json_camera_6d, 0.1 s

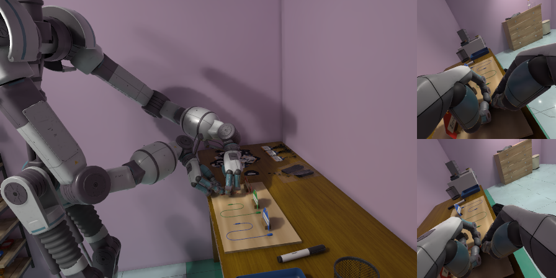R 43 198 1115, 81 58 -2, -31 40 -86, 0, tips 21 52 152, 26 63 155, 9 56 79. L 84 213 1111, -2 100 7, -19 -7 98, 0, tips 23 -49 133, 33 -64 136, 9 -56 78. Base. Camera 535, -8 -96 -28
{"right": {"position": [0.043, 0.198, 1.115], "rotation": [0.494, -0.704, -0.510, -0.314, 0.402, -0.860], "gripper": 0.000, "thumb": [0.021, 0.052, 0.152], "index": [0.026, 0.063, 0.155], "middle": [0.009, 0.056, 0.079]}, "left": {"position": [0.084, 0.213, 1.111], "rotation": [-0.981, -0.011, -0.194, -0.193, -0.069, 0.979], "gripper": 0.000, "thumb": [0.023, -0.049, 0.133], "index": [0.033, -0.064, 0.136], "middle": [0.009, -0.056, 0.078]}, "base": [0.000, 0.000, 0.000]}

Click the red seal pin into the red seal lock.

{"right": {"position": [0.044, 0.206, 1.118], "rotation": [0.505, -0.700, -0.505, -0.313, 0.397, -0.863], "gripper": 0.000, "thumb": [0.026, 0.086, 0.135], "index": [0.033, 0.024, 0.133], "middle": [0.009, 0.055, 0.079]}, "left": {"position": [0.085, 0.213, 1.112], "rotation": [-0.981, -0.012, -0.194, -0.193, -0.068, 0.979], "gripper": 0.000, "thumb": [0.025, -0.053, 0.131], "index": [0.029, -0.059, 0.132], "middle": [0.009, -0.055, 0.082]}, "base": [0.000, 0.000, 0.000]}
